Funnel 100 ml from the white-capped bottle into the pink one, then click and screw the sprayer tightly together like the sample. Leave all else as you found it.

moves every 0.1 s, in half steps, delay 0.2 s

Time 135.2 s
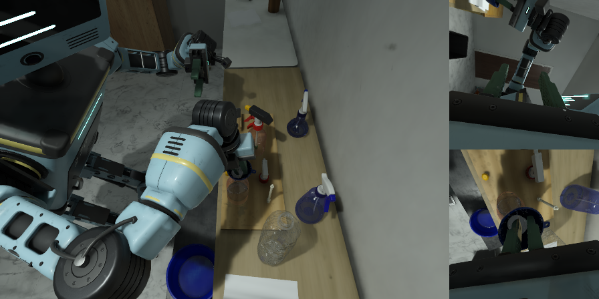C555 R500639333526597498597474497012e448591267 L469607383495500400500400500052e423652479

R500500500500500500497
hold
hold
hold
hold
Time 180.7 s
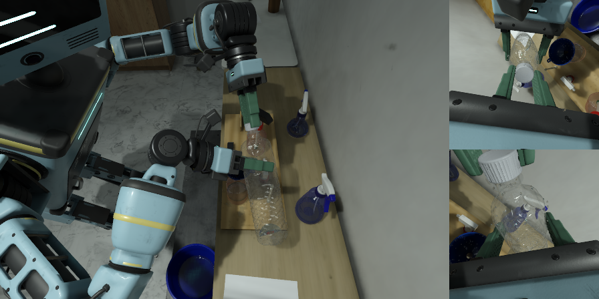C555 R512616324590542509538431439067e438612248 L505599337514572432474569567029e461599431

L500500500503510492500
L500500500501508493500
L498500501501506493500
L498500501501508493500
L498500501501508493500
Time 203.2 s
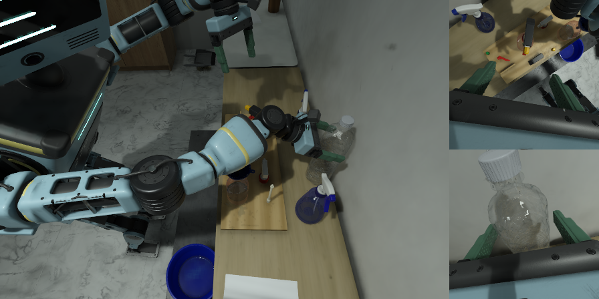C555 R568634351592538494493499400094e456607307 L500600396522594475425500434092e450589464

R481492501
R468486500
R453480502
R438472502504498500500
R426466498510496502500
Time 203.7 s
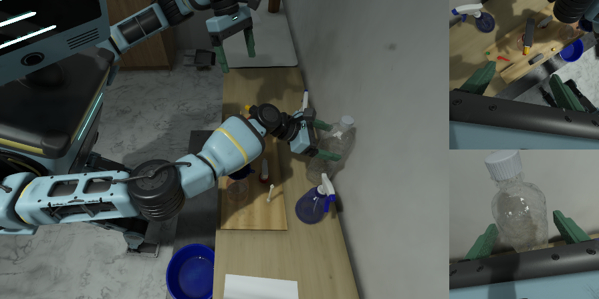C555 R564633351592538494494499400094e457605303 L500600396522594475425500434092e450589464

R418460491521494504500
R415456483535490507500e481480395 L498500496
R415454472548484511500e470488380 L499504487
R416454463556482516460e460502376 L500510474
R422462452560480520460e450516378 L499518455
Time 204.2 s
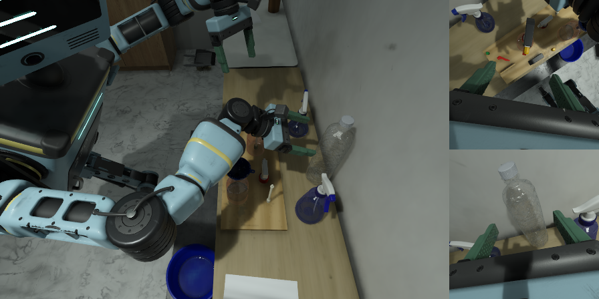C555 R544623350591540504498515401094e454600281 L500600396522594475425500434092e450589464

R430472445560480525460e438518383 L496522439
R435478438561478531469e427514387 L496530422
R438478433562478535500e420518395 L496534406
R441480431558480536500e426536416 L495536405
R444482432554480536500e431552433 L496536406
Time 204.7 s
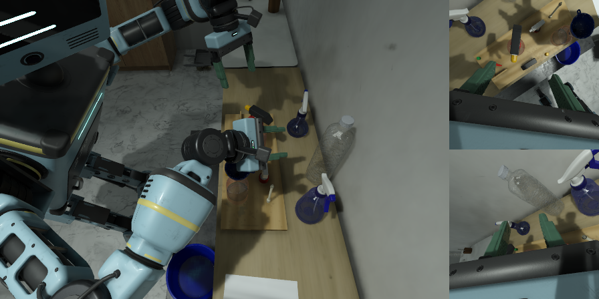C555 R523614337579545542506563423042e439603249 L499605383522594475425500434092e454589457

R446480433550480538500e442558453 L497534408
R446478432545478542500e449558467 L495534409500500500500
R442480429543476547500e454548473 L496536406
R440480428543476551500 L496536402
R443478430540476550500 L494534407
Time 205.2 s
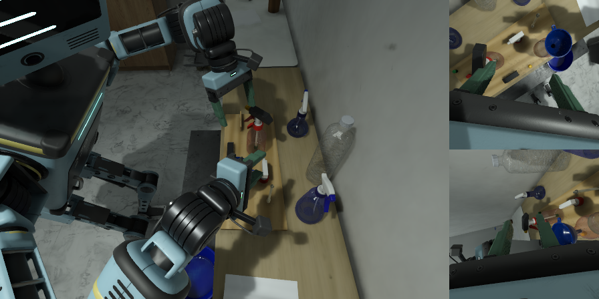C555 R507609320553539575488591461040e422615233 L498614358522594475425500434092e459591438

R447478435536478546500 L495530420
R460482451529482533500 L498522442
R475488467520488522500 L499514461
R489494483510492513500 L501508480
R497498493
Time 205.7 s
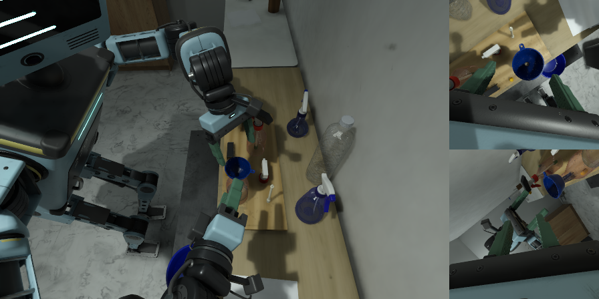C555 R493604303522526594456589486040e413620228 L496623335522594475425500434092e460593419

hold
hold
L500498500502500499500
hold
L500500500500500500500
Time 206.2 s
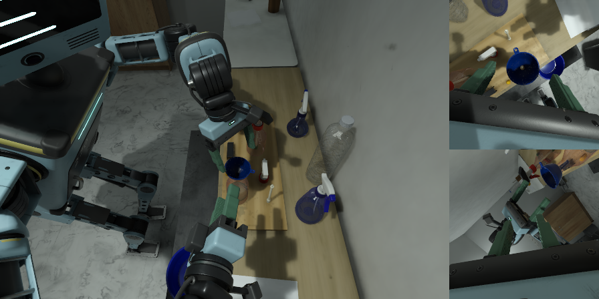C555 R491604301518523596451587488040e413620228 L496624333522594475425500434092e460594417

hold
hold
L499510498
L499522498
L500538500
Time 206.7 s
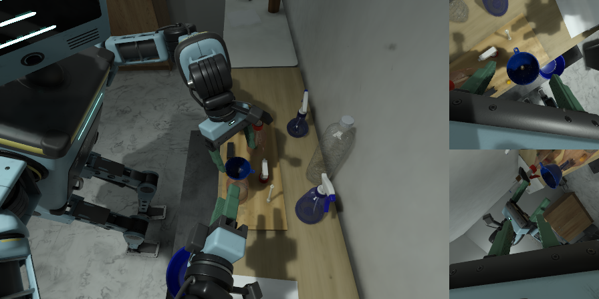C555 R491604301518523596451587488040e413620228 L496624333522594476425501434092e460594417

L500548500
L500548500
L502538499
L500526500
L500516500
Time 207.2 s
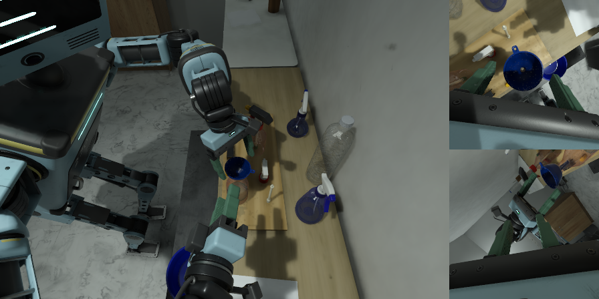C555 R491604301518523596451587488040e413620228 L496633333522594476425501434092e460599418

hold
hold
L500500500500500500497
hold
hold
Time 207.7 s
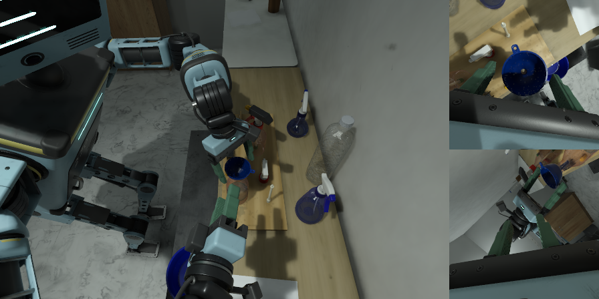C555 R491604301518523596451587488040e413620228 L496637333522594476425501434092e461601418

L500500500500500500497
hold
L500500500500500500497
hold
L500500500500500500497
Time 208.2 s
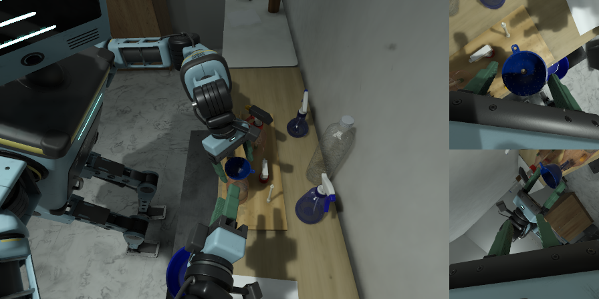C555 R491604301518523596451587488040e413620228 L496637333522594476425501434086e461601418

hold
L500500500500500500497
hold
L500500500500500500497
hold
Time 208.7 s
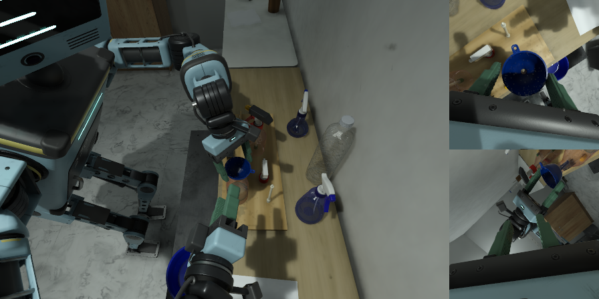C555 R491604301518523596451587488040e413620228 L496637333522594476425501434077e461601418

L500500500500500500497
hold
L500500500500500500497
hold
L500500500500500500497
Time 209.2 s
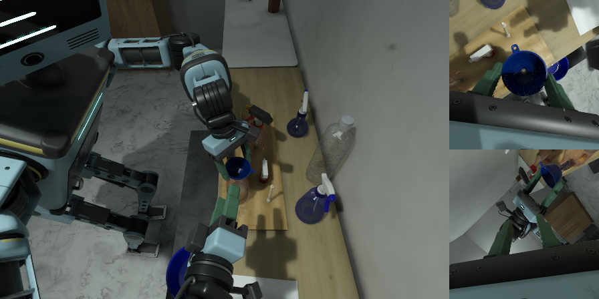C555 R491604301518523596451587488040e413620228 L496637333522594476425501434071e461601418

hold
hold
hold
hold
hold
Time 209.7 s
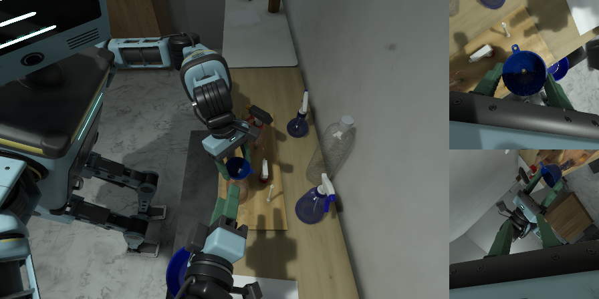C555 R491604301518523596451587488040e413620228 L496637333522594476425501434068e461601418

hold
hold
L500490500
L500476500
L499456498
